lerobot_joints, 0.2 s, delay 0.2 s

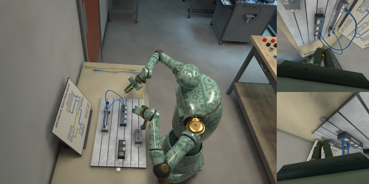R joints 85 61 -72 136 72 -83 50, 528 -182 115, 66 26 -70, -64 68 -36, 11. L joints 97 54 -64 139 95 -75 9, 463 80 216, 46 -62 -64, 83 4 56, 11. Torso joints 201. Base. Camera 512 920 1324, -5 -67 -74, -100 -2 8
{"right_j1.pos": 85.4, "right_j2.pos": 61.0, "right_j3.pos": -71.8, "right_j4.pos": 136.3, "right_j5.pos": 71.6, "right_j6.pos": -83.0, "right_j7.pos": 49.9, "right_grip.pos": 10, "left_j1.pos": 97.1, "left_j2.pos": 54.3, "left_j3.pos": -64.2, "left_j4.pos": 138.9, "left_j5.pos": 95.4, "left_j6.pos": -74.6, "left_j7.pos": 9.0, "left_grip.pos": 10, "t1.pos": 200.9, "forward.pos": 0.0, "left.pos": 0.0, "turn_left.pos": 0.0}

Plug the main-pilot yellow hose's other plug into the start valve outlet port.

{"right_j1.pos": 85.8, "right_j2.pos": 54.7, "right_j3.pos": -72.2, "right_j4.pos": 138.5, "right_j5.pos": 68.7, "right_j6.pos": -90.5, "right_j7.pos": 64.0, "right_grip.pos": 0, "left_j1.pos": 91.1, "left_j2.pos": 64.7, "left_j3.pos": -62.9, "left_j4.pos": 138.8, "left_j5.pos": 94.7, "left_j6.pos": -68.5, "left_j7.pos": 15.5, "left_grip.pos": 0, "t1.pos": 200.9, "forward.pos": 0.0, "left.pos": -0.2, "turn_left.pos": 0.0}
